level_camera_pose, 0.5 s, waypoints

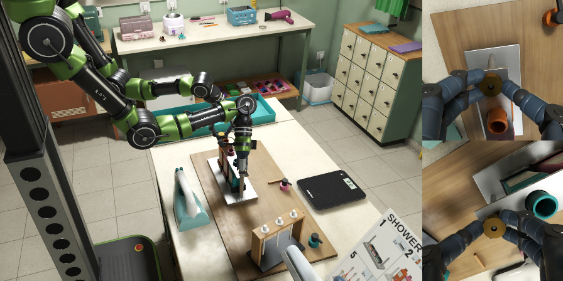R 82 839 955, -1 100 0, 9 0 100, 17, tips 0 -18 145, 12 16 146, -12 17 146. L 17 839 1186, -1 100 0, 100 1 6, 17, tips 0 18 145, 12 -17 147, -12 -15 146. Base. Camera 1006, -2 59 81, 100 3 0
R520710489499600500509500600017t500500500i500500500m500500500 L504710547499600500600501506017t500500500i500500500m500500500 B500500500

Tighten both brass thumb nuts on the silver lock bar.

R521710489500600500466500594024t500496500i500503500m500504500 L504709547499600500585501553024t500505500i500496500m500497500
